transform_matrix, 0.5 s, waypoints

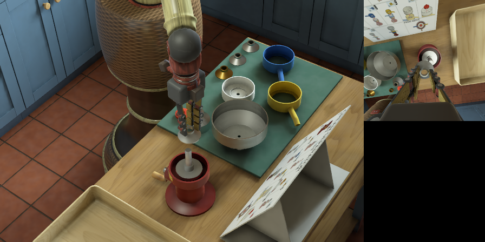R 612 -411 273, -1 2 -100, 0 -100 -2, 26. Camera 1427 -1200 1444, -51 48 -71, 71 70 -4
matrix: 1.000 -0.002 -0.013 0.612 -0.002 -1.000 0.017 -0.411 -0.013 -0.017 -1.000 0.273; gripper: 0.026

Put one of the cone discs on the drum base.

matrix: 1.000 -0.002 -0.004 0.629 -0.002 -1.000 0.008 -0.435 -0.004 -0.008 -1.000 0.259; gripper: 0.022
